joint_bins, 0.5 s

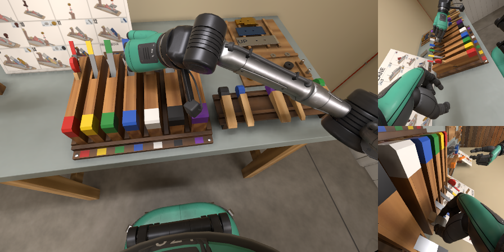R joints 64 34 -60 123 34 -60 -28, 524 35 900, 77 0 -64, 1 100 0, 6, tips 14 32 124, 15 62 125, 6 45 63, -10 43 56, -22 42 51. L joints 60 81 -29 92 117 -90 -58, 470 397 970, 0 0 -100, -33 94 0, 18, tips 15 -24 125, 15 -70 126, 7 -43 74, -10 -40 66, -21 -39 60. Torso joints 172. Base. Camera 168 -11 1195, 47 -9 -88, -14 -99 3

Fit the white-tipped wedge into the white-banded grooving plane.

130 127 128 123 131 130 125 0 127 128 128 127 129 128 128 128 128 128 128 128 128 128 128 128 127 128 127 127 128 128 49 128 128 128 128 128 128 128 128 128 128 128 128 128 128 128 128 128 128 128
